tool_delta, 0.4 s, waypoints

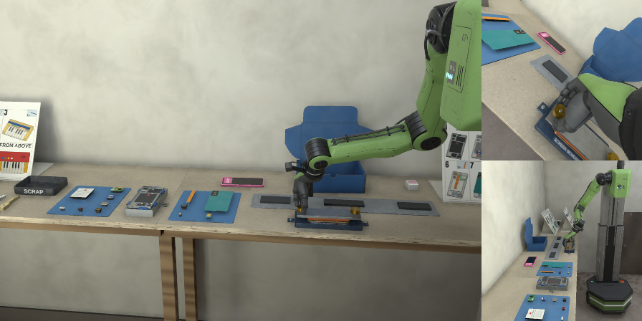R 185 624 1340, 0 100 -5, -10 5 99, 39, tips 15 20 124, 24 74 125, 6 73 125, -10 40 65. Base. Camera 675, 0 34 94, 100 0 0

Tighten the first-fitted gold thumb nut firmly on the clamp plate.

R499500501489498425499t500501500i500499500m500500500r500501501 B500500500
